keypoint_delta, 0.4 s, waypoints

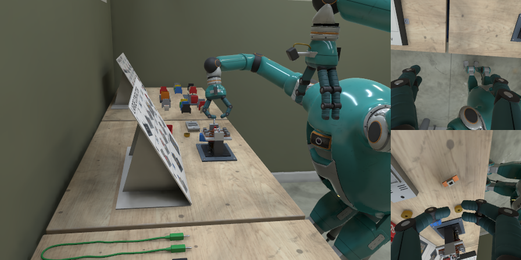R 111 379 1284, 14 93 -34, 99 -15 0, 18, tips 0 -18 130, 12 17 130, -12 17 130. L 284 169 715, 0 100 0, -15 0 99, 126, tips 0 75 145, 12 -74 147, -12 -74 147. Base. Camera 443, 1 32 95, 100 -3 0

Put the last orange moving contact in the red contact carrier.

R501524516506500500497502501t500501500i500500500m500500500 L500499499500501501500501501 B500500500
